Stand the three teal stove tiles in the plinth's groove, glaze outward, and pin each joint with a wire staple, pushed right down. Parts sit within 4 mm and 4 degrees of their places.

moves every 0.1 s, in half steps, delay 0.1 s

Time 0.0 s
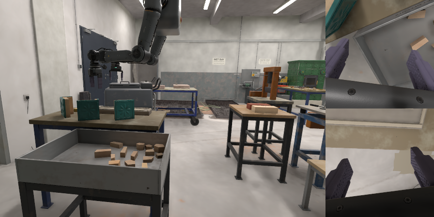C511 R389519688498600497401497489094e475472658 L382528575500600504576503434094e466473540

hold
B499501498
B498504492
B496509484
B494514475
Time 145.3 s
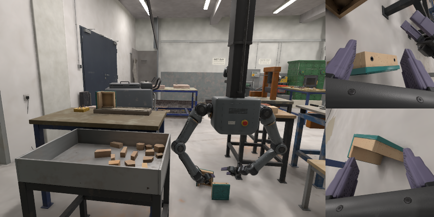C511 R654735665444545570575563519072e741647607 L614737636566538565566429475072e532642586

R449502529513472483500 L518492498515530513500
R447504529515470483500e478502555 L520496498515530513500
R445504531515470483500e475502558 L522498498517532513500
R447504531513470483500 L528500498517532513500
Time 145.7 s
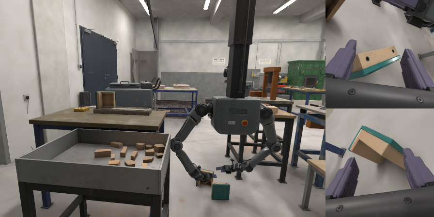C511 R643736671436546561576550542072e737648618 L618735635575538553564440452072e528641594

R447504531513472483500 L528504498517530515500
R449506531515472481500 L528504496517530515500
R446506527515470481500 L528504496515530513500
R447506529513470483500 L526506497515530513500
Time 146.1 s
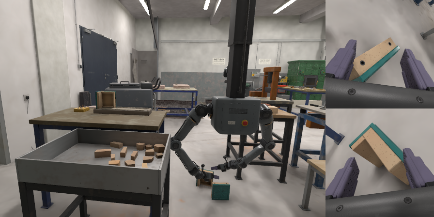C511 R630737679429549551569531566072e731648629 L624736635583541538554457428072e526641603

R447504531513472483500 L526504499517530513500
R449504531515472483500 L527504501517530515500
R449506531515470483500 L526504499515530515500
R451506528513470483500 L526506497515532513500
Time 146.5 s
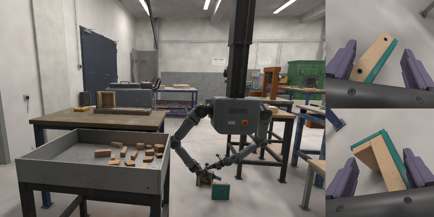C511 R618738686426554540555515582072e722647640 L630737634585546524540472413072e527642611

R453504528513474483500 L526506497517532513500
R460504522511478485500 L524506499517530515500
R471502518508484490500 L526506497515530515500
R487502507503492495500 L526506497515530513500
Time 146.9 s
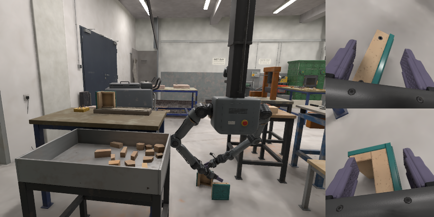C511 R608739692426559531540501592072e711644650 L636738634584553511520487403072e529642620

L524506497515528513500
L520504498513522512500
L516502497510516508500
R498500500500500500500 L506502499505510503500
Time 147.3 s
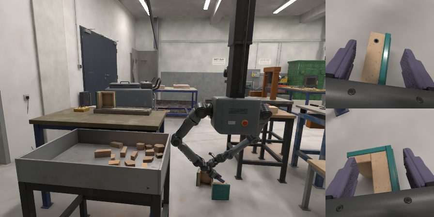C511 R608739692426560530538500593072e709643651 L641739633580560501502499400072e532642628

hold
hold
hold
R502500500
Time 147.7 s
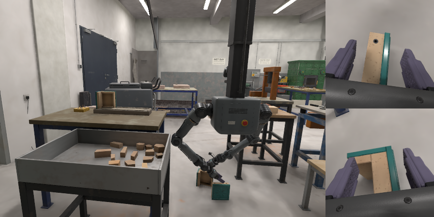C511 R607739692426560530538500593072e708643652 L641739633580560499499500400072e533642630

hold
R502500502 L502500500
R502500502 L502500500
R502500500 L502500500
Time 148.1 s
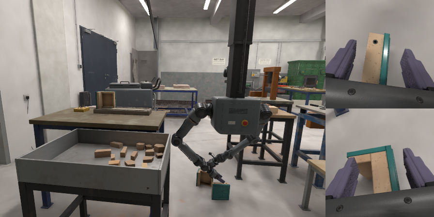C511 R608739693426560530538500593072e709643652 L641739633580560499499500400072e533642630

hold
hold
hold
R498514500 L500514500
R498530500 L500530500e520510506
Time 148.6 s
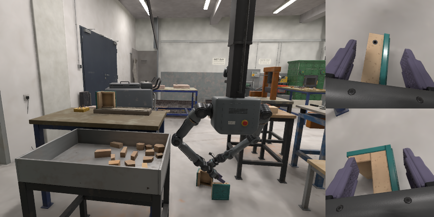C511 R608740692426560530538500593072e709643652 L641740633580560499499500400072e533643630

R498538500 L498536500e525510513
R498538498 L498536500e524510509
R496534501 L498532500e524512505
R498528500 L500528500e521510504
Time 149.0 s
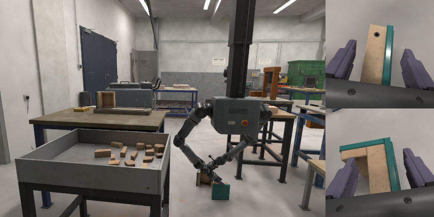C511 R607748693426560530538500593072e701646648 L641747633580560499499500400072e538645631

R498516500 L500516500
R500506500 L500504500
hold
R500500502500500500460 L500500502500500500460
R500500500500500500460 L500500500500500500460
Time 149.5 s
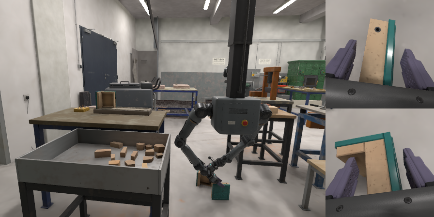C511 R607751693426560530538500593072e696647646 L641750633580560499499500400072e541646632

R500498500500500500460 L500500500500500500460
L500500500500500500460
R500500500500500500460 L500500500500500500460
R500500500500500500490 L500500500500500500460
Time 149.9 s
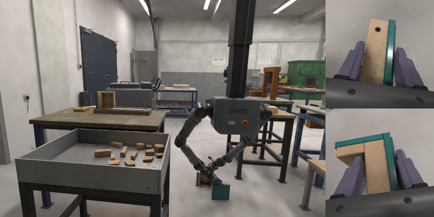C511 R607750693426560530538500593051e696647646 L641750633580560499499500400048e541646632

R500500500500500500490 L500498500500500500490
R500490500500500500490 L500490500500500500490
R500478500 L500478500500500500490
R496460503 L502460500
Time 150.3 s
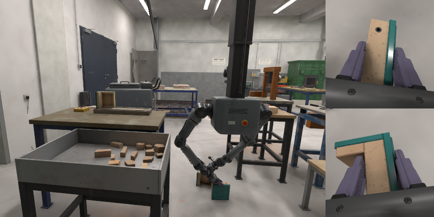C511 R608750692426560530538500593048e697647647 L641750633580560499499500400044e540646632

R499452504 L503452504
R499448506500500502490 L499450506
R499448504500500502490 L499454506
R499466504500500502490 L498472500
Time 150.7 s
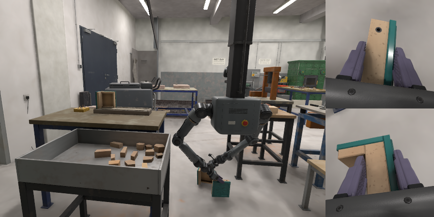C511 R607743692426561530538500593044e706644651 L641742633580561499499500400044e534642633

R498486500
hold
L500498500500500500500
hold
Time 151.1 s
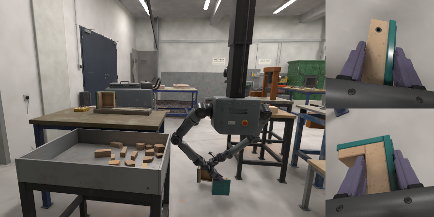C511 R607738692426560530538500593044e709643652 L641738633580560499499500400044e532641634

hold
L499496504
hold
hold
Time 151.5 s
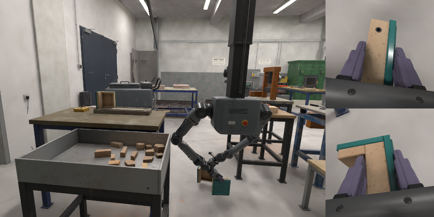C511 R607738692426560530538500593044e709643652 L641738633580560499499500400044e533641634

hold
hold
R499496504 L497498505
R497496505
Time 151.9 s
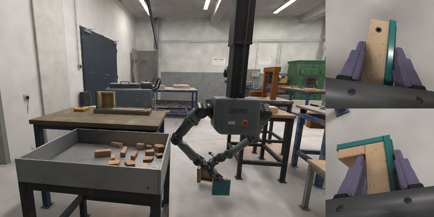C511 R607738692426560530538500593044e709643652 L641738633580560499499500400044e533641634

L497498505
hold
hold
hold
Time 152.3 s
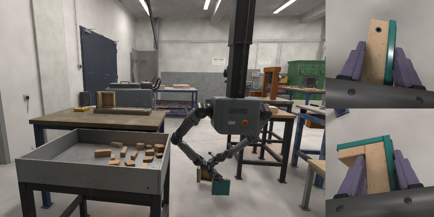C511 R607738693426560530538500593044e709643652 L641738633580560499499500400044e532641634

L500496502
R500490502e503492504 L498490502e498492500
R500482502e503482504 L498482502e498484500
R499474504e502476502 L498476502e500476500
R500468502e502470500 L498470502e500470500
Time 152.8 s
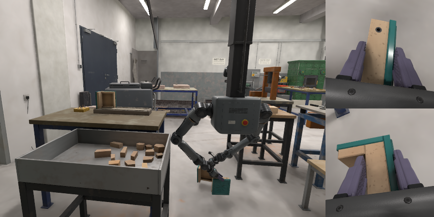C511 R607737693426560530538500593044e709641653 L641736633580560499499500400044e532639634

R500460502e504464499 L498464502e498464500
R500456502e506460501 L498456502e498458500
R500450502e509456504 L498450502e494456501
R500446502e511454506 L498446502e492454502
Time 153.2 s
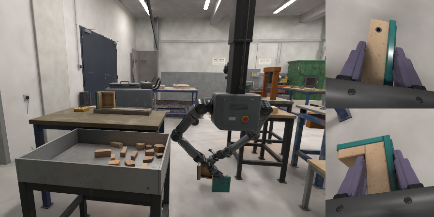C511 R607730693426560530538500593044e709634653 L641730633580560499499500400044e532632634

R500448502e509456502 L498450502e494456501
R500454502e504458499 L500456502e498458500
R500456502e502458500 L500460502e500460500
R500456500e502458500 L500458502e500458500
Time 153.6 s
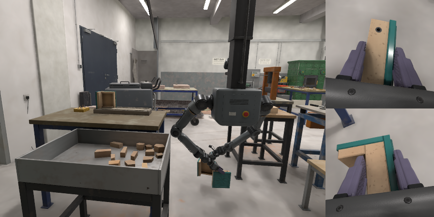C511 R607719693426560530538500593044e710624653 L641718633580560499499500400044e531622634

R500454500e502458500 L498454502e498456500
R500454502e504456501 L498454502e498456500
R498452502e504456501 L498454502e496456501
R500454502e502458502 L498456502e498458500
